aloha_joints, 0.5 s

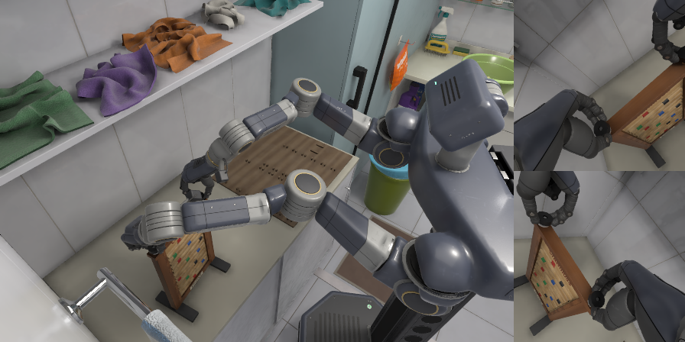R joints 16 105 -87 70 74 -74 52, 621 -24 1137, 0 0 -100, 100 10 0, 20, tips 10 29 124, 24 64 125, 6 64 126, -10 43 56, -22 42 51. L joints -24 102 86 50 -67 -79 -55, 690 154 1137, 0 0 -100, -88 48 1, 19, tips 18 -29 124, 23 -63 125, 6 -64 124, -10 -42 56, -22 -42 51. Torso joints 609. Base. Camera 377 571 1852, 9 -70 -70, -99 -14 0
[-0.424, 1.783, 1.497, 0.869, -1.163, -1.387, -0.966, 0.20, 0.018, -0.029, 0.124, 0.023, -0.063, 0.125, 0.006, -0.064, 0.124, -0.010, -0.042, 0.056, -0.022, -0.042, 0.051, 0.271, 1.836, -1.512, 1.219, 1.298, -1.299, 0.907, 0.21, 0.010, 0.029, 0.124, 0.024, 0.064, 0.125, 0.006, 0.064, 0.126, -0.010, 0.043, 0.056, -0.022, 0.042, 0.051, 0.609, 0.000, 0.000, 0.000]

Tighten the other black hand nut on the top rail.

[-0.327, 1.792, 1.541, 0.750, -1.110, -1.476, -1.128, 0.04, 0.012, -0.056, 0.113, 0.022, -0.053, 0.121, 0.006, -0.054, 0.120, -0.010, -0.043, 0.055, -0.022, -0.042, 0.051, 0.238, 1.861, -1.549, 1.205, 1.286, -1.343, 1.032, 0.05, 0.025, 0.058, 0.113, 0.022, 0.051, 0.120, 0.005, 0.047, 0.118, -0.011, 0.044, 0.055, -0.021, 0.042, 0.051, 0.610, 0.000, 0.000, 0.000]
